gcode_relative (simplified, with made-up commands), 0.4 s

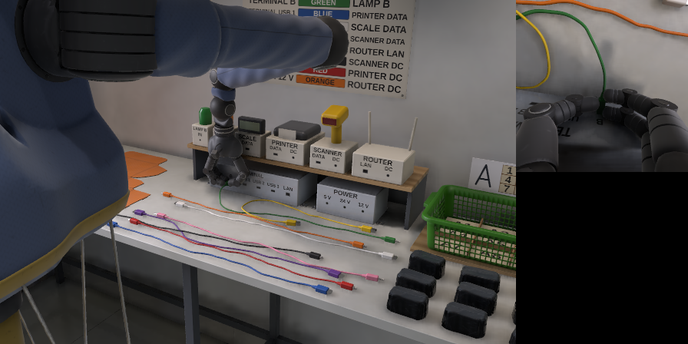R 835 -14 32, 11 2 -99, -2 100 2, 5, tips 0 -15 158, 15 11 158, -15 12 160. Base. Camera -550 -763 662, 85 39 -35, 42 -91 0

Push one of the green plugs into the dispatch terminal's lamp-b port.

G91 G1 X-4.8 Y0.2 Z0.0 A0.0 B0.0 C0.0 S4.4
M100 (thumb) 0.0 -13.8 6.9
M100 (index) 0.0 12.2 5.0
M100 (middle) 0.0 12.7 4.7
